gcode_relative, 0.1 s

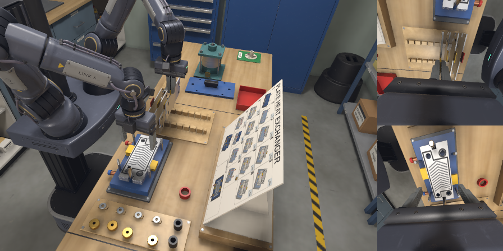R 390 -212 138, -1 0 -100, 99 -10 -1, 92. L 426 41 182, 0 -1 -100, -100 0 0, 3. Base. Camera 668 -753 756, -15 72 -67, 97 24 4

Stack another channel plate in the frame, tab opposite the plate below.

T1 G91 G1 X-0.2 Y3.8 Z9.8 A0.0 B-0.1 C-6.7 S92.2
T2 G91 G1 X-0.5 Y-2.3 Z8.8 A-0.3 B2.8 C2.8 S0.2
